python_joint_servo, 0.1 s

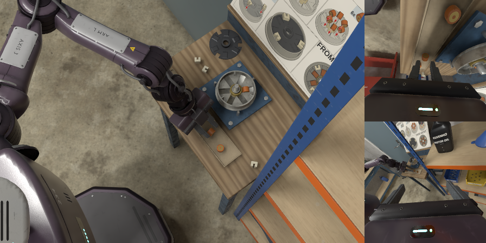R joints 83 128 -69 121 -50 56 -88, 348 -391 316, 52 69 -51, 54 -72 -43, 110. L joints 78 54 -95 110 -45 -9 69, 503 98 46, 30 -45 -84, 92 38 12, 26. Torso joints 727. Base. Camera 332 -192 1291, 9 26 -96, 89 -46 -4
right.servo_j([1.442, 2.228, -1.212, 2.112, -0.865, 0.980, -1.538])
right.gripper.move(0.110)
left.servo_j([1.356, 0.946, -1.658, 1.915, -0.784, -0.157, 1.200])
left.gripper.move(0.026)
torso.move(0.727)
base.move(0.000, 0.000, 0.000)

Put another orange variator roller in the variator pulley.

left.servo_j([1.403, 0.916, -1.701, 1.938, -0.809, -0.228, 0.930])
